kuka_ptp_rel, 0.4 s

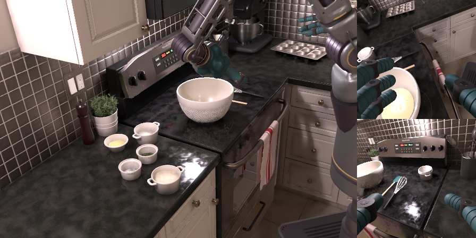R joints 18 41 2 105 68 59 -46, 720 -32 275, 24 93 -28, 94 -30 -17, 124, tips 0 -82 232, 37 159 212, 0 70 234, -37 159 212. L joints 82 11 3 116 39 77 -80, 322 530 298, 55 -62 -55, -83 -50 -26, 100, tips 0 73 232, 37 -55 235, 0 -55 235, -37 -55 235. Torso joints 231. Camera -1053 1001 921, 85 -15 -50, -21 -98 -6

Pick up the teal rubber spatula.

R: GRIP(122.4)
R: SET_thumb({thumb_x 0.0, thumb_y 3.2, thumb_z 0.0})
R: SET_index({index_x 0.0, index_y 2.9, index_z -2.2})
R: SET_middle({middle_x 0.0, middle_y 4.2, middle_z 0.0})
R: SET_ring({ring_x 0.0, ring_y 2.9, ring_z -2.2})
L: PTP_REL {A1 -5.94, A2 -2.17, A3 3.16, A4 -1.40, A5 -8.28, A6 -4.75, A7 1.66}
L: GRIP(65.3)
L: SET_thumb({thumb_x 0.0, thumb_y -13.8, thumb_z 0.0})
L: SET_index({index_x 0.0, index_y 14.7, index_z 0.1})
L: SET_middle({middle_x 0.0, middle_y 14.7, middle_z 0.1})
L: SET_ring({ring_x 0.0, ring_y 14.7, ring_z 0.1})
